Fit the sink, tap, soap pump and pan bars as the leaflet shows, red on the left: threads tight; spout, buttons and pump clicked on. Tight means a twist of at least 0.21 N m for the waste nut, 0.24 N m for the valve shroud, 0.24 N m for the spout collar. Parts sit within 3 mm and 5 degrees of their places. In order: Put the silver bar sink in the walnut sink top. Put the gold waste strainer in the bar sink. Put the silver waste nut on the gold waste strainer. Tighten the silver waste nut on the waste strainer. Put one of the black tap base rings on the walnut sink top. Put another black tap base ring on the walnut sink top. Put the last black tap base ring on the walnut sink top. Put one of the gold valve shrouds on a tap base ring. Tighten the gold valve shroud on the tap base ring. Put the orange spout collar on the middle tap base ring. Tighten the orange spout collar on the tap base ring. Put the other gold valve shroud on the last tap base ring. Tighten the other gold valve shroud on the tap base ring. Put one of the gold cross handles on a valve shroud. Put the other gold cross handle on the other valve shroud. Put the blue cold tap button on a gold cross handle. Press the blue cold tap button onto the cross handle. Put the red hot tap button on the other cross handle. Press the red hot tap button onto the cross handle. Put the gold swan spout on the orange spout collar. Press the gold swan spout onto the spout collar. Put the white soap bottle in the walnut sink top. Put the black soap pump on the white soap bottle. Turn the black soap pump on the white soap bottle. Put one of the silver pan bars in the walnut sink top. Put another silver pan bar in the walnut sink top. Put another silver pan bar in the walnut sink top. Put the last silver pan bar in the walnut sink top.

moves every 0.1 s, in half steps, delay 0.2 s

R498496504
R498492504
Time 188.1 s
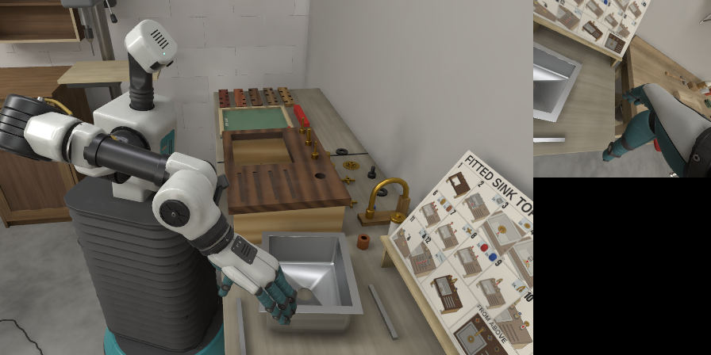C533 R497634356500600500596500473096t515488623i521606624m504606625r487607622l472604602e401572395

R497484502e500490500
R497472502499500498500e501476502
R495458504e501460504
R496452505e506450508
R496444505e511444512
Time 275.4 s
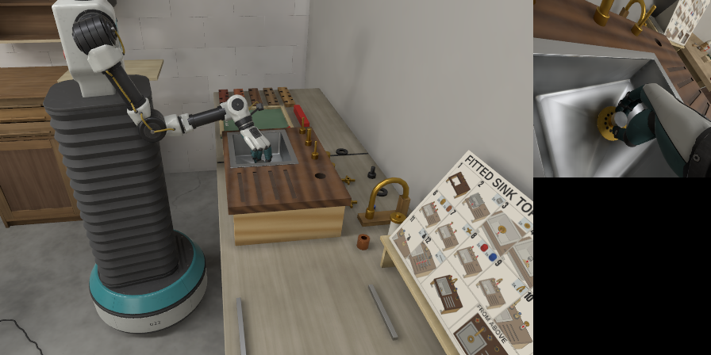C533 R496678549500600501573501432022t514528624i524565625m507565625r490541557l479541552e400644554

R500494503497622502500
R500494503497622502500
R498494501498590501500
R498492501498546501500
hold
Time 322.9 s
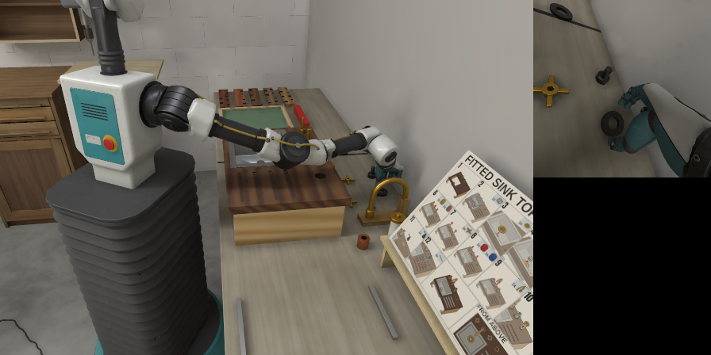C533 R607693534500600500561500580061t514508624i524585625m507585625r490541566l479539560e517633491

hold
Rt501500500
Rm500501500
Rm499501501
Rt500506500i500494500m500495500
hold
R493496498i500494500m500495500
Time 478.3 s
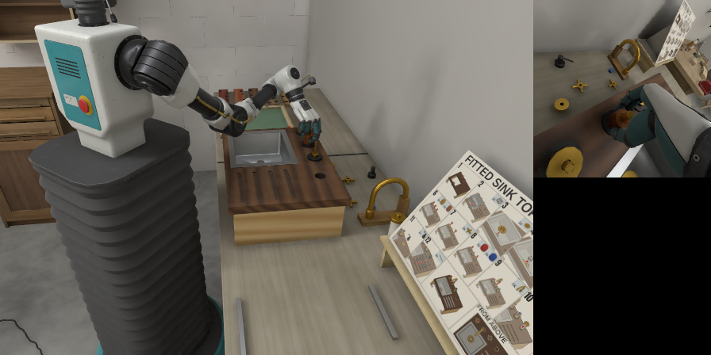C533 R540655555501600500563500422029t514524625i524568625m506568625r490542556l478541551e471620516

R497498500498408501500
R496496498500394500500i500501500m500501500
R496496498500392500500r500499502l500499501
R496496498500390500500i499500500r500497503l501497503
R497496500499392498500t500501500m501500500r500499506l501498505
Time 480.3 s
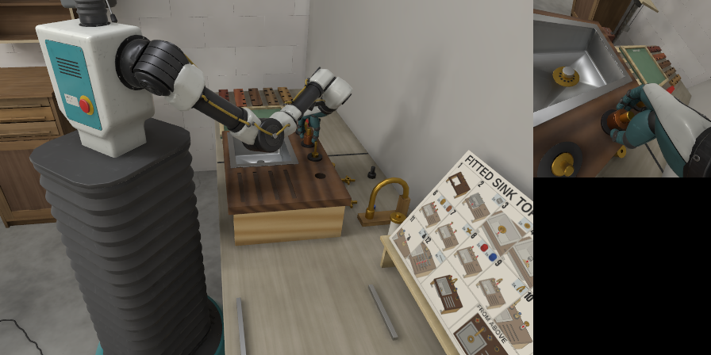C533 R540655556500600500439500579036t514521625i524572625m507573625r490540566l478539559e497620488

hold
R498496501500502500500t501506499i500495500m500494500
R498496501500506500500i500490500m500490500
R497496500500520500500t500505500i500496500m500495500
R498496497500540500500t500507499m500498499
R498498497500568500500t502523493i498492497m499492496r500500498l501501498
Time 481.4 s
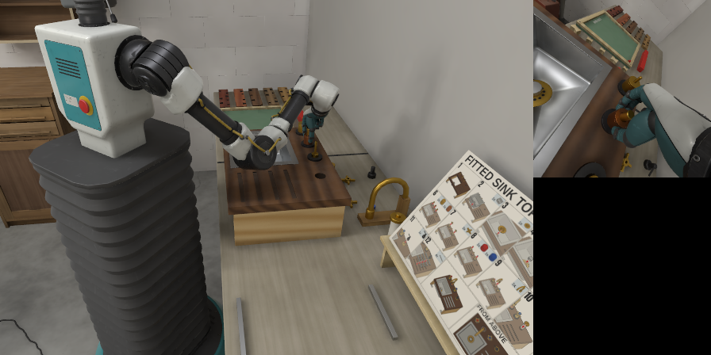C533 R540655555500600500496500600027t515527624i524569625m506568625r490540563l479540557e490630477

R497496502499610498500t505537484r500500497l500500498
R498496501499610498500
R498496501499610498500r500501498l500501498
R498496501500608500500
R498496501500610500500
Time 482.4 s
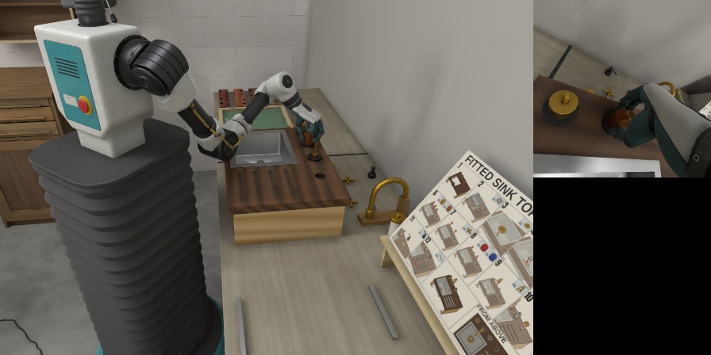C533 R539655555500600501597500477026t514526624i524568625m505567625r490542556l478542551e465633504

R499494498498568501500
R499494498498532501500
R499494498498508501500
hold
hold
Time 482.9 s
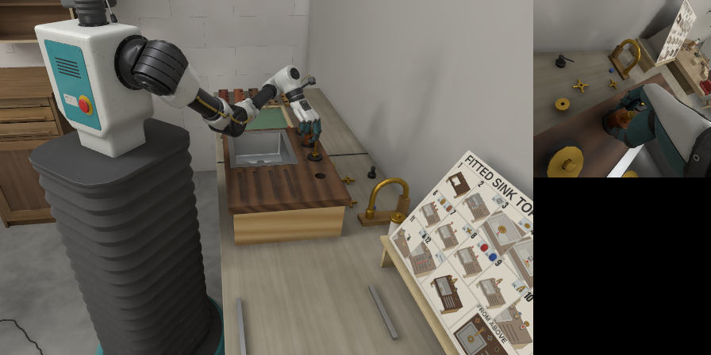C533 R539655556501600500561500421026t513526624i524568625m505567625r490543555l478542550e471620516

R499496498498498501500t503520494i498490497m501490496
R499496498498492501500t499500500i500499500m500499500
R499496498498478501500t500498500i500502500m500502500
R497496500500460500500t500497500i500504500m499504500
R497498500500428500500t501496500i500506500m500506500r500499502l500499501
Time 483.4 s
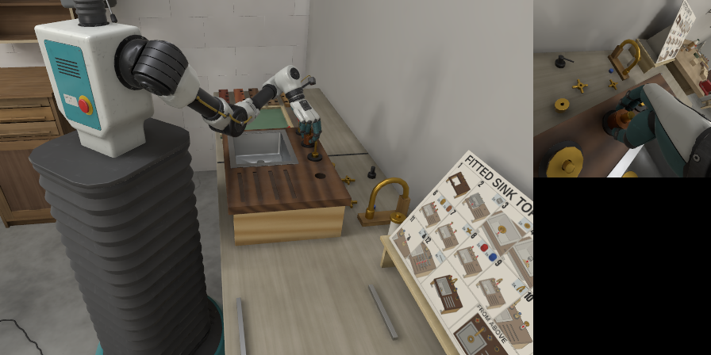C533 R540655555501600500564500423029t513524624i524568625m505568625r490543555l478542550e471621516

R496498498498398501500t501497500i500503500m501505500r500496503l501498505
R496496498498382501500t502499500m501501500r500499505l500499504
R496496498500378500500t501501500m501499500r500499504l501498504
R497496500500378500500r500500506l501499504
R499496498499378498500l501499504
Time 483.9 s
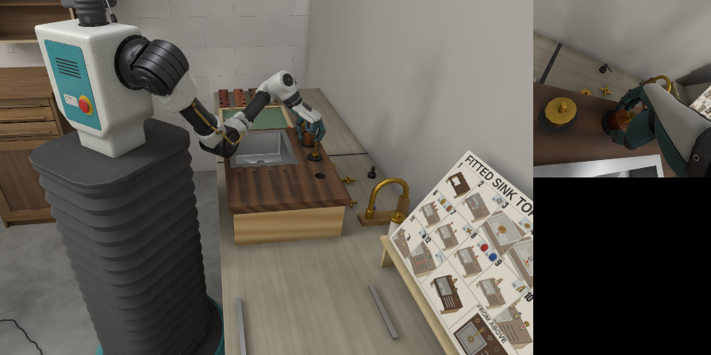C533 R540655555500600500599500486038t514520624i524573625m506573625r490541560l478540555e465632504

R497496500500378500500r500500504
R497496500500382500500
R497496500501384502500l500500501
R497496500501384502500
R497496500500382503500
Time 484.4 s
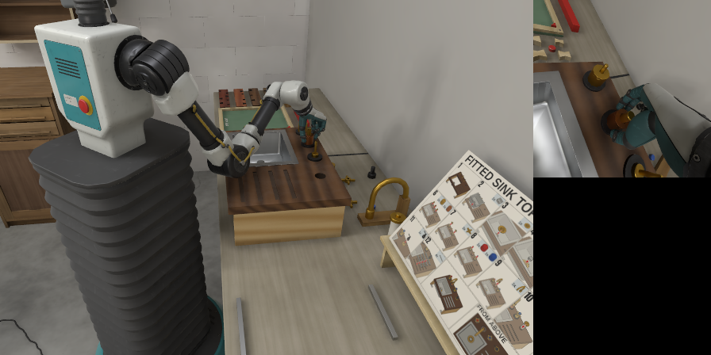C533 R540655555501600499564500577037t515521624i524573625m506573625r490540566l479539559e473639484

R497496500500382503500
R497494500501414502500
hold
R497496500501490502500
hold
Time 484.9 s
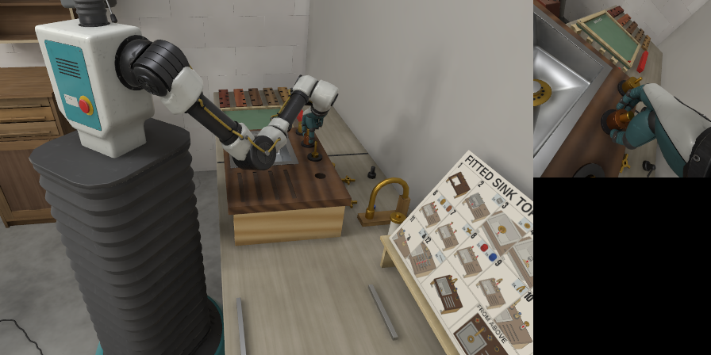C533 R540655556501600500483500599037t515521624i524573625m506573625r490540566l479539560e492629478

hold
R497498500498504501500t500510500i500491500m500490500
R497498500498508501500t501505499i499498500m500498499
R497498500500520500500t502517496i499493498m500493497r500500498l500500498
R496498498500540500500t503530489i498488496m500489494r500500497l501500497
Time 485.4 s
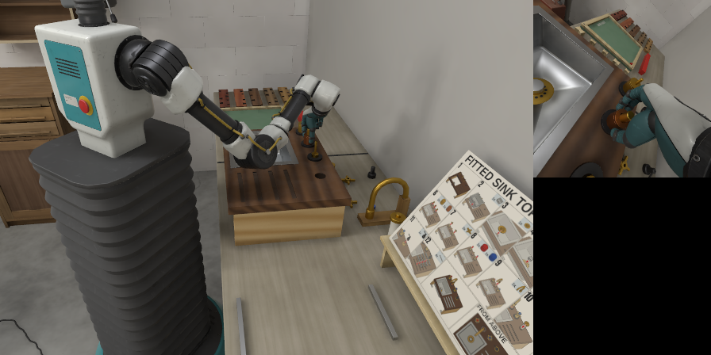C533 R540655555500600500483500599030t515524625i524569626m506568626r490540566l479539560e492628478

R496496498500572500500t505537484i498482494m499484493
R496496501499602498500t505536485m499484494r500500497l501501497
R497496502500616497500i497481494m499483494r500500497
R497496502500618497500i497481494m500483494l500500498
R498496501500620497500t507536485r500500497l500500498
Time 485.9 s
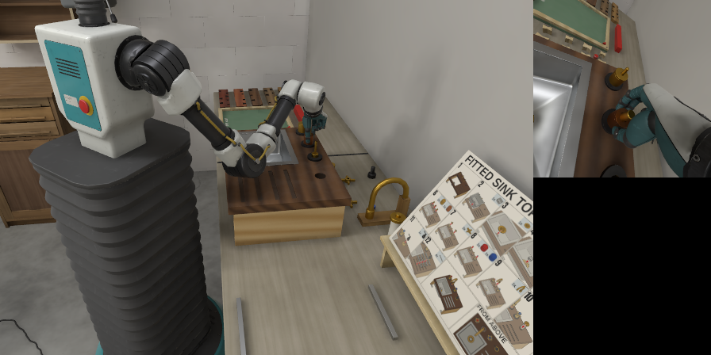C533 R540655555500600499537501593026t514527624i525569625m505568624r490540562l479540556e485634477

R500496500499622498500
R500496500499624498500t513536485m499481493r500501497l500501498
R498494501499620498500
R498494501499598498500t514536484m500484493l500501498
R498494501499568498500t516536484r499501499
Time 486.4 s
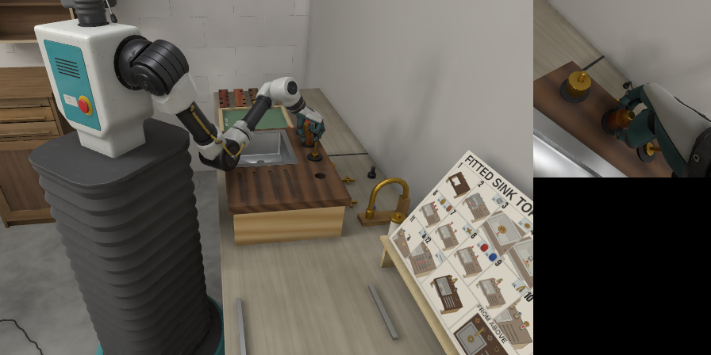C533 R539655555500600500598500519024t508527623i525567625m505567625r490541558l479540553e466638494

R497496500500498500500
Rt521536485m500484493r500501499l500501499
hold
Rt519536484i495481494r500501499
hold
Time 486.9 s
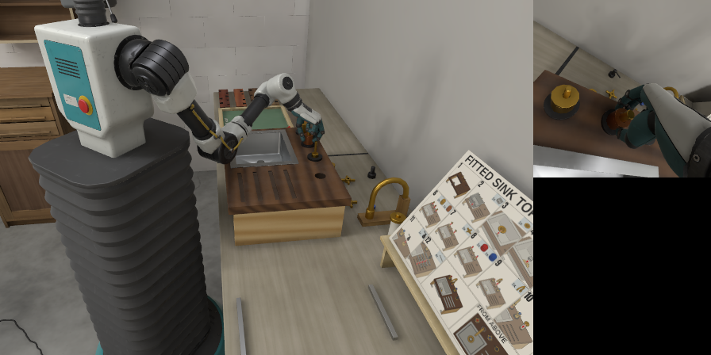C533 R539655555500600501600500495024t508528623i526568625m506566624r490542556l478542551e464635500

Rt518533486i496482494m499486494
R500496503500500500500t509516496i498492498m500493498
R498496504500498500500t500499500i501500500m501500500
R498496504500486500500t500498500i500503500m500503500
R498496504500470500500t501496500i500505500m500504500
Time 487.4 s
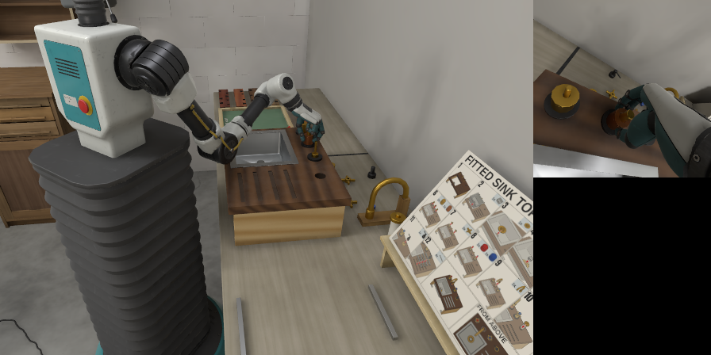C533 R539655555500600500600500496025t508527623i526568625m506567625r490543556l478542551e464635500

R498496501500464500500t504494500i499506500m500505500r500498503l500499501
R497496500500470500500t507495501i499502500m500505500r500498506l501498505
R497496500500482500500t507498501i498499500m500502500r500500505l500498504
R497496500t504500501m500499501r500500503l500500504
Rt502501500r500500502l500499504
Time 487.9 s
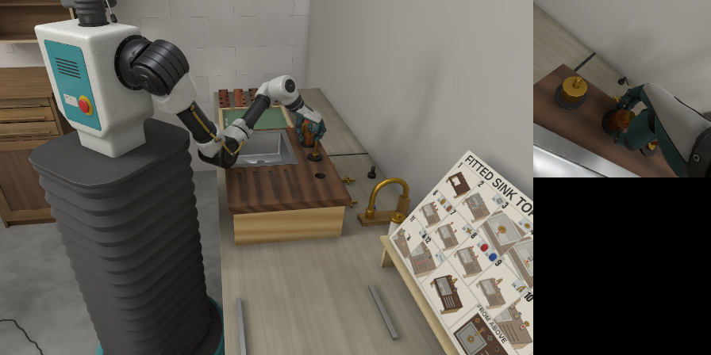C533 R540655556500600500598500518039t512520624i525573625m506574625r490541560l478540554e465637496

Rt501501500m500499500r500500502l501499504
Rr500500502
Rr500500502
Rr500500502l500500501
R498496497
Rr500499501
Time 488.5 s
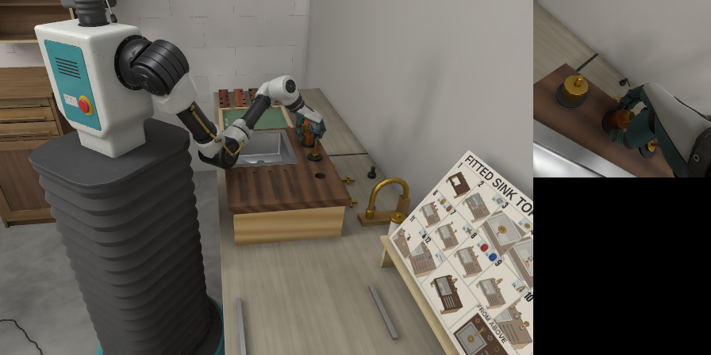C533 R540655556500600500598500519036t515521624i524572625m506572625r490541564l479539559e465637496

Rr500499501
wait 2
R497496500500502500500t500508500i500493500m500492500
R496496501500504500500t500504499i500499500m500498499
R496496501500504500500t501516497i499494499m500494498r500500498l501501498
R497496500500504500500t503529491i498488497m500488495r500500497
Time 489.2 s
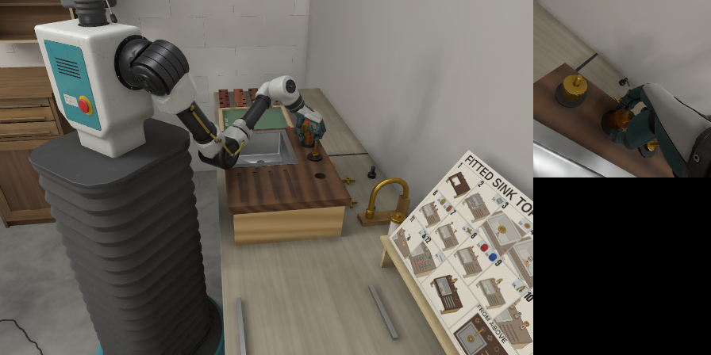C533 R540655555500600500598500519033t515522624i524570625m506570625r490540566l478539560e465637496

Rt504536485i498483494m499483493r500500497l501500497
R497496500500504500500r500500497l500500498
R497496500499510498500t504537485i498481494m499481493r500500497l500500498
R500494500500516497500t504536485r500500497l501500498
R500494500502522499500r500500497l501501498
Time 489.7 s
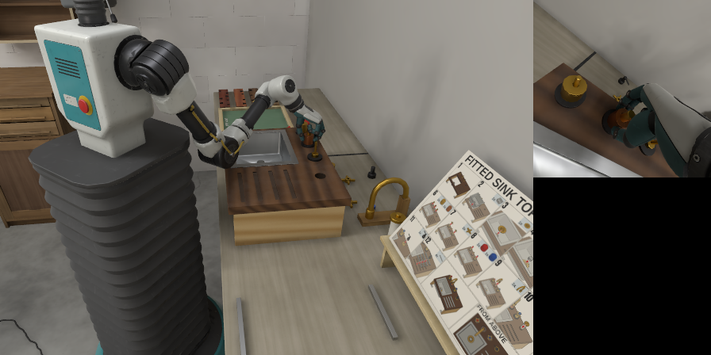C533 R539655555500600500599500516027t515526624i524569624m505568624r490540562l479539557e465637496

R499496498500528500500l500501498
R499496498500530500500r500501497l500500498
R499496498500532500500t508537484l500500498
R499494498500532500500
R498494497500532500500
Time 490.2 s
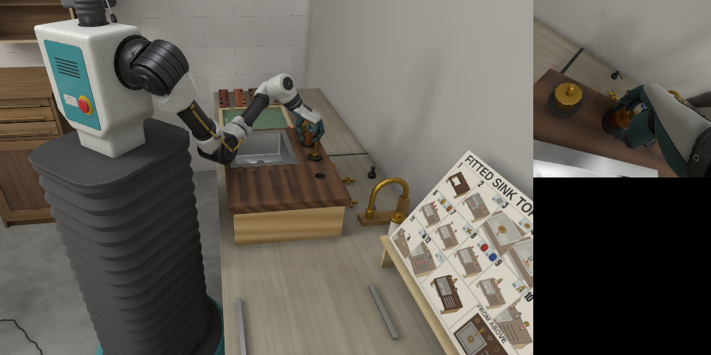C533 R539655555500600500600500497026t511526624i525567625m505567625r490540558l479540553e464635500

R498494497500532500500t513537484r499501499l500501499
R498494497499532498500
R496494495499526498500t517537485m500481492r499502499
R496494495500518500500
R496494495498514501500t519537484i495484494
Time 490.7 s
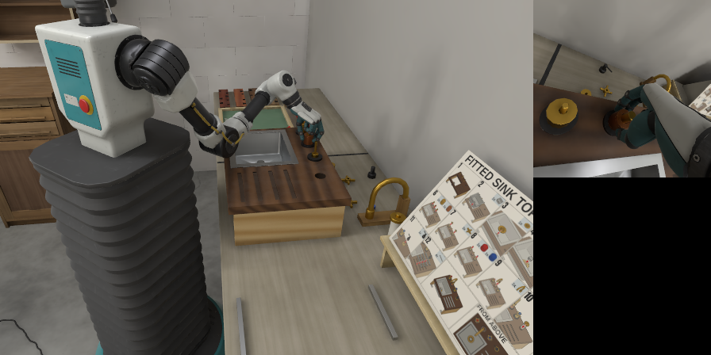C533 R539655556500600501596500472025t506527623i526565624m505568625r490541556l478541551e465632505

R496496498500498500500
Rt520537483
hold
Rt520538483i495482494
hold
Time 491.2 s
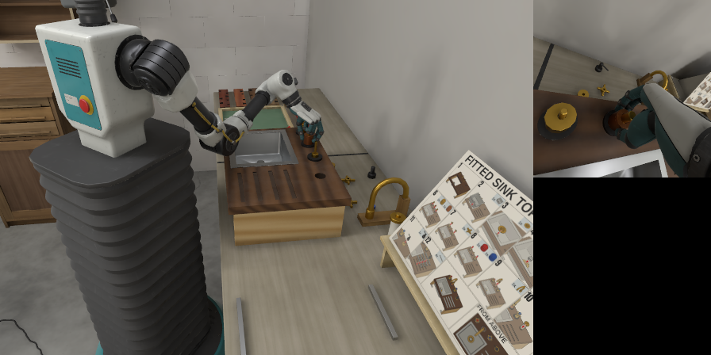C533 R539655556501600501595500468025t508527623i525566624m506568625r490543556l478541551e465632506

Rt514526491i497488496m500487495
R498494497t502506499i500497499m500496499
R498492497t499499500i501501500m500501500
R497486500t499497500i500503500m500503500
R497476500t500493500i500506500m500506500r500500501l500500501
R497458500500500500500t503494500i499507500r500500503
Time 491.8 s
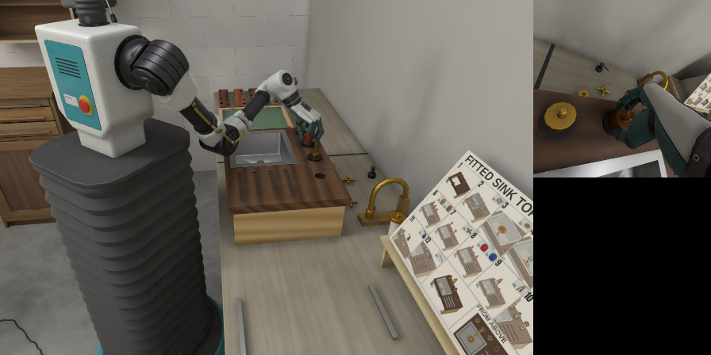C533 R539655556501600501595500468029t509525624i526567625m506569626r490543556l478541551e465632506

R506444498500492500500t505497500i498504500m500501500r500499503l501498505
R529428488500474500500i498500500r500498506l500499503
R553428477500456500500t503502500r500499504l501498504
R573450467499440498500r500501504l501498503
R582476463499432498500r500500502l501499503
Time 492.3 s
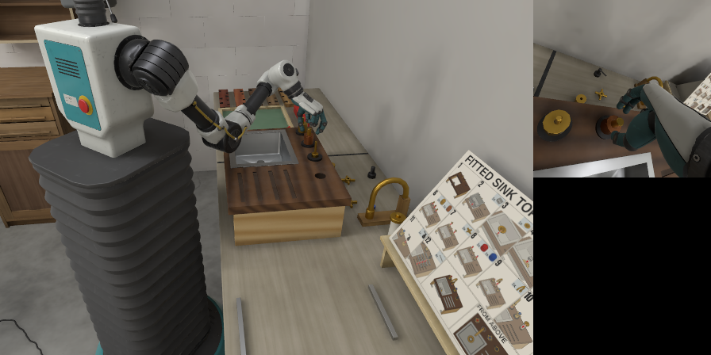C533 R542645555500600501597500474040t513519624i524574625m506574626r490541560l478540555e468630507

R585492460500428500500r500500502
R584496462500428500500
R581504464502430499500r500499501l500501501
R569514468502440499500r500499501
R544530479502462499500
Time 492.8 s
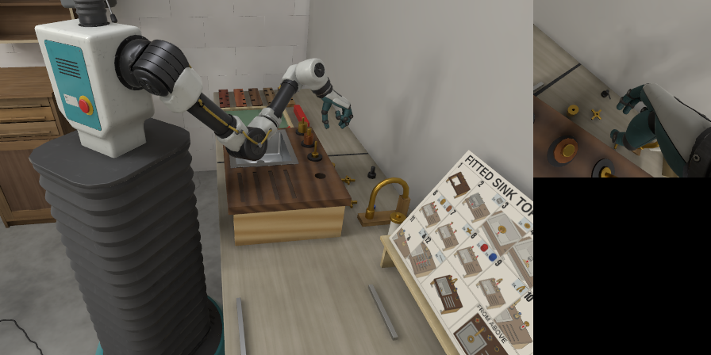C533 R562639547500600500596500530038t514520624i524573625m506573626r490541565l479539558e488628490

R518536491500484500500r500500501
R502526499500496500500
hold
hold
R496496498
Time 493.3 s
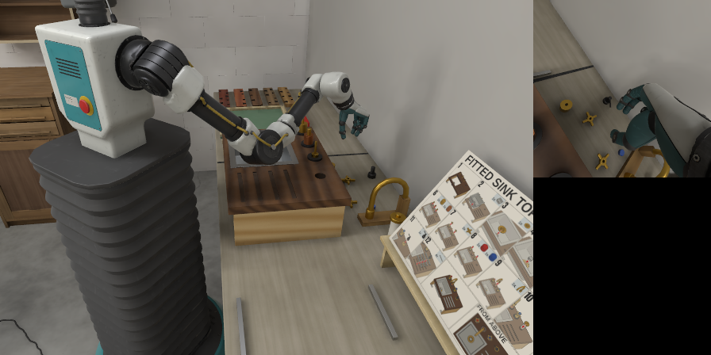C533 R573645542500600500583500556038t514520624i524573625m506573626r490540566l478539559e496625479

hold
B504503504
B513509514
B523517525
B531523534
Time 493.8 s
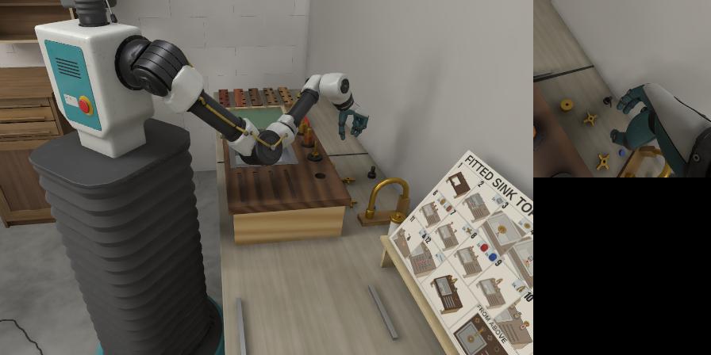C533 R572646543500600500583499556038t514520624i524573625m506573626r490540566l478539559e496625479

B536527539
B537527539
B533523534
B524517526
B513510515
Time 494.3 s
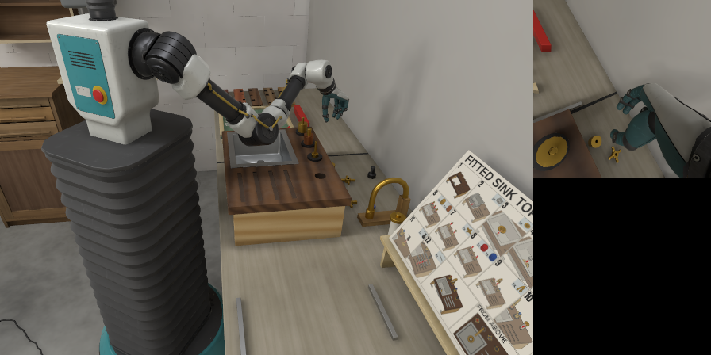C533 R561646585500600500575500566038t514520624i524573625m506573626r490540566l478539559e493625511

hold
hold
hold
hold
hold
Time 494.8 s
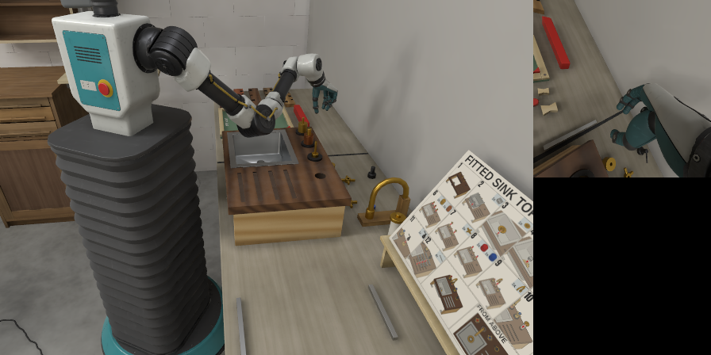C533 R556645599501600500572499569038t514520624i524573625m506573626r490540566l479539559e492625522

hold
hold
hold
hold
hold
